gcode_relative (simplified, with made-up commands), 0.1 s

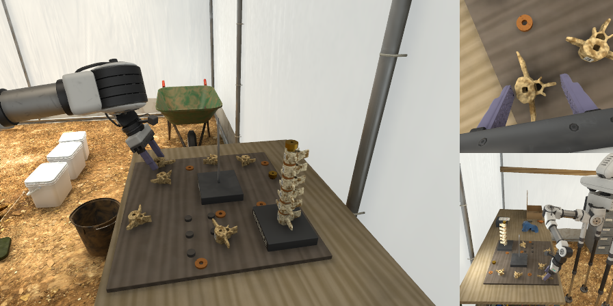R 740 45 40, 31 -35 -88, -75 -66 -1, 69. Base. Camera 293 -732 502, 64 62 -45, 70 -72 0

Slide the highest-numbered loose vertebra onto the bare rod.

G91 G1 X0.2 Y0.0 Z-1.2
